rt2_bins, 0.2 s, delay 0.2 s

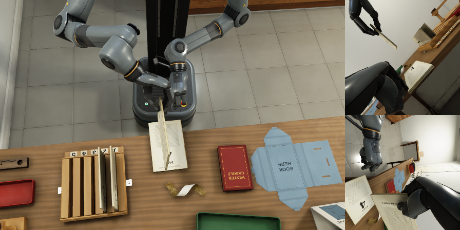R 594 -52 1123, 64 14 -76, -24 97 -3, 0, tips 18 42 121, 25 59 124, 6 58 124, -13 57 122. L 487 18 911, 51 13 -85, -86 9 -50, 0, tips 23 -44 80, 23 -46 123, 6 -44 75, -13 -40 67. Base. Camera 1006 -71 1975, -41 6 -91, 3 100 5

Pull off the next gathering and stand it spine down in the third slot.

0 139 111 129 130 125 129 255 128 128 128 128 128 128 128 128 128 128 128 128 126 134 127 114 128 128 255 128 128 128 128 126 129 128 128 128 128 128 128 128 128 128
